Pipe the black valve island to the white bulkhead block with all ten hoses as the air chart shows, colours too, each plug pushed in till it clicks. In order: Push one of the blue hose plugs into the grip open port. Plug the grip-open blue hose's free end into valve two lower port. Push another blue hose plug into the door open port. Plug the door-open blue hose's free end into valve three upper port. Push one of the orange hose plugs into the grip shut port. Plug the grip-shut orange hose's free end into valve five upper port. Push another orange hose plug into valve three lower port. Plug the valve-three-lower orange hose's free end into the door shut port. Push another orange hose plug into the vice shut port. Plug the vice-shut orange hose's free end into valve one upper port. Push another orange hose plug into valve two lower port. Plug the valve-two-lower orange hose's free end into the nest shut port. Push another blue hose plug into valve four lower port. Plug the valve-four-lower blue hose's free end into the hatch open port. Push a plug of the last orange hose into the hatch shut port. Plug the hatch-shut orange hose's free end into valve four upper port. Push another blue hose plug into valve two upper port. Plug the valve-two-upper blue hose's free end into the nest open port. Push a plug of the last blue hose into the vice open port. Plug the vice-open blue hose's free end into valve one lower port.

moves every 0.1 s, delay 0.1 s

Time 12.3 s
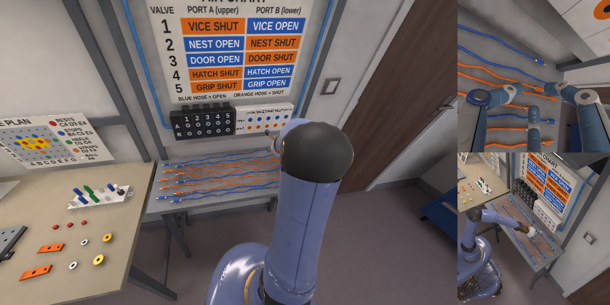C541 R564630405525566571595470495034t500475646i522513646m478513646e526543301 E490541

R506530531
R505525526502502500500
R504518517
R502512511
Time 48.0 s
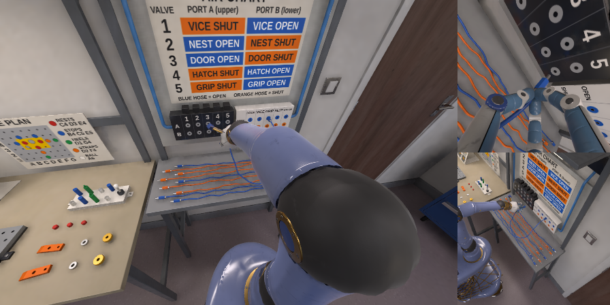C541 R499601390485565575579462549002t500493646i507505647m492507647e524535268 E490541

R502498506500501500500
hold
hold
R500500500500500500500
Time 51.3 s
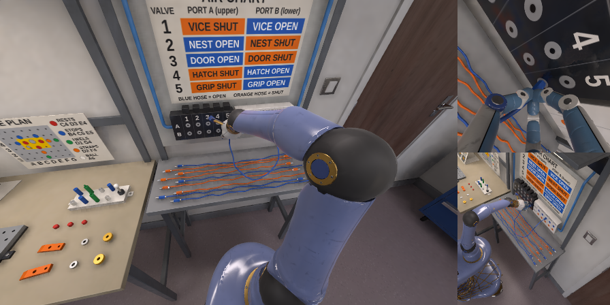C541 R498603404487566574579462549000t500492647i503502644m490503647e537537286 E490541

R499501504i511504506
R500501499i515505507
R500501496i517507507
R500501495i516507506
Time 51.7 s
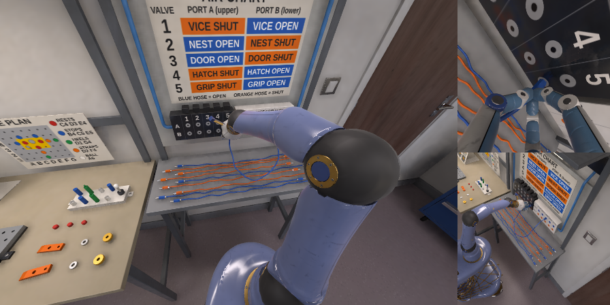C541 R499603401486566574579462548001t500493647i507503647m490504647e536536283 E490541

R500501496
R500500498i512506504
Ri509505502
Ri506504501
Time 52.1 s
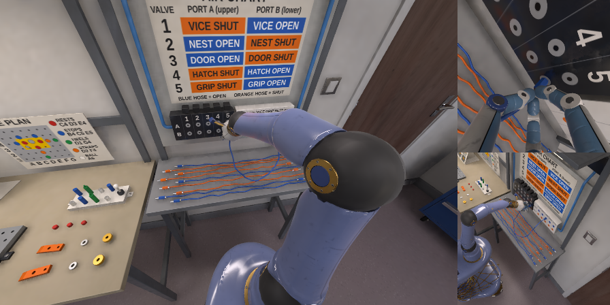C541 R499603400486565574579462548006t500494646i514507650m491505647e536536281 E490541

Ri497499498
Rt500493500i494498497m498502500
R500500500t500486500i500500498m493505500
Rt500485500m493505499
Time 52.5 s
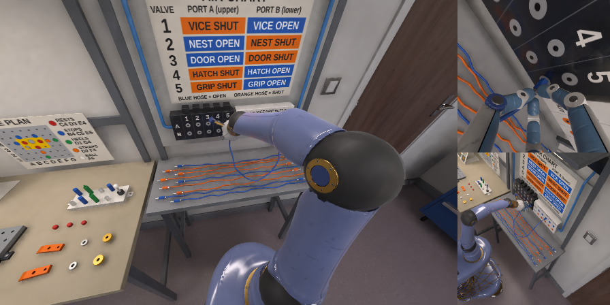C541 R499603401486566574579462548010t500488646i512507647m489507647e536536282 E490541

R500499500t500491500
R500497498t500499500m498501500
R501494494t500503501m500499501
R502492490
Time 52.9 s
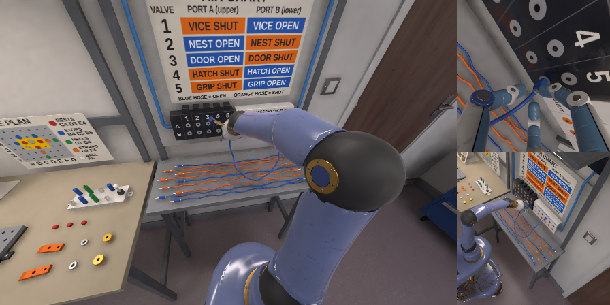C541 R499602399486566574579462548021t500481646i515508647m484510646e535536280 E490541

R503488485t500502500
R504486481e462496468
R504486481e460499469
R502484484500500500500
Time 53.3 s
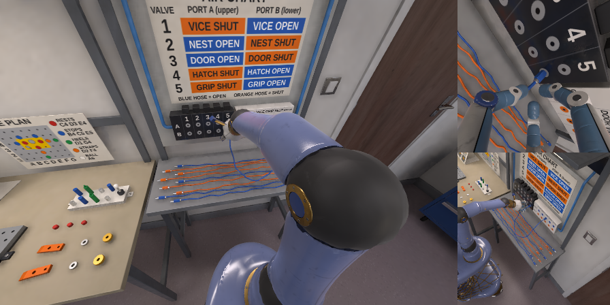C541 R500597393486565574579462549019t500482647i515508647m484509647e523535268 E490541

R503490490
hold
hold
hold
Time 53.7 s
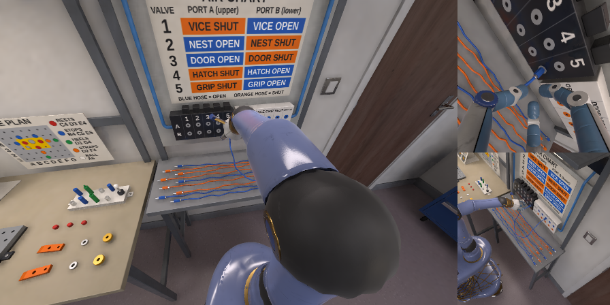C541 R501594390486566574579462548019t500483646i515508647m484509647e519535264 E490541

R507495494500503500500t500499500i501501500m499501500
R516490488500506500500t500497500i502502500m498501500
R528487485499508500500
R538489486499508500500
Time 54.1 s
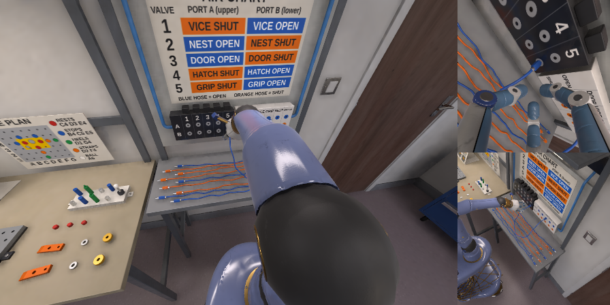C541 R507591386491566575582462543023t500480647i517510647m483509647e515536259 E490541

R548494489499509500500e486504489
R552497490499509500500e482505497
R554501493498509500500e483504504
R555504495498509500500e488502511
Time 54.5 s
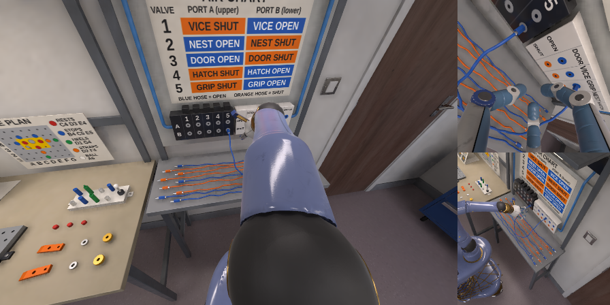C541 R528589382500567574587463533024t500480647i517510647m482510647e509537257 E490541

R555507498499510500500e495500516
R554510501499510500500e502498519
R553513503499510500500
R552516505499510500500
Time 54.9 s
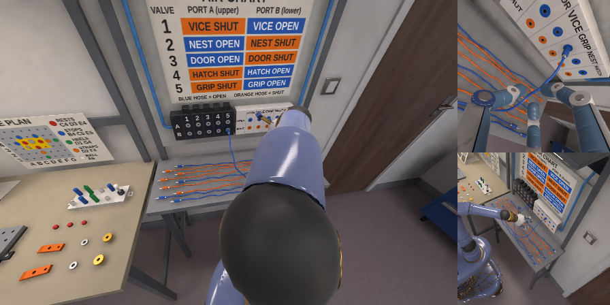C541 R551594382509568573591465522024t500480647i517510647m482510647e511537264 E490541

R551519507499510500500
R548521509499510499500
R540522510499509499500
R531521510499508500500
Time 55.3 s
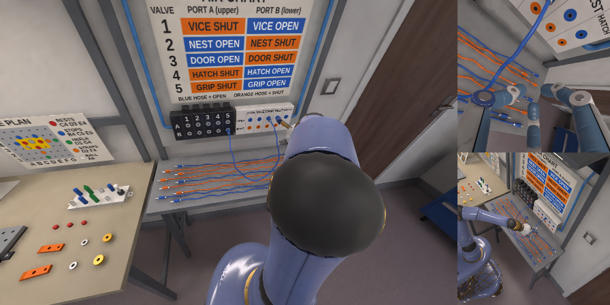C541 R571602386519570569593465510024t500480647i517510647m482510647e525535272 E490541

R526518511500507500500e555502505
R525519515501507500500
R523526520500508500500
R521532523500509500500e533511530
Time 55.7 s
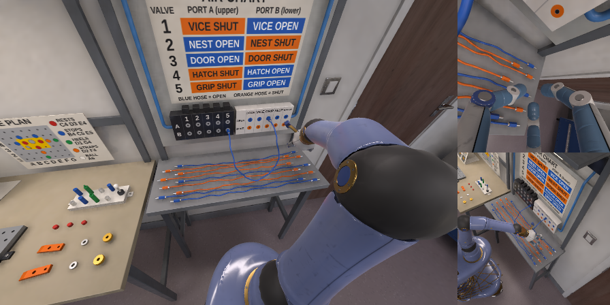C541 R583612391526571566594465500024t500480647i517510647m482510647e546537277 E490541

R516538526500510500500e528514537
R511542529499511500500e525519542
R502544532499511500500e523523545
R494542531500510500500e523526543
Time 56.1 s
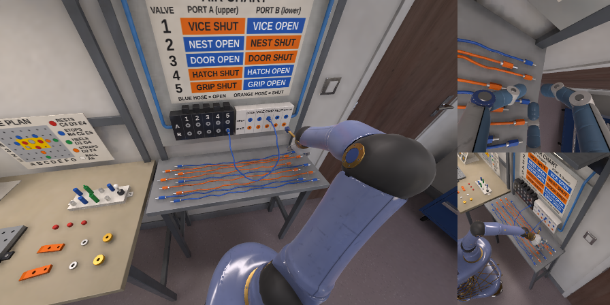C541 R588629402535572560593466487024t500480647i517510647m482510647e558544294 E490541

R489537528500509499500e522527539
R489530522500507499500e519527532
R492523516501505500500e516523523
R495515510501503500500e512516514
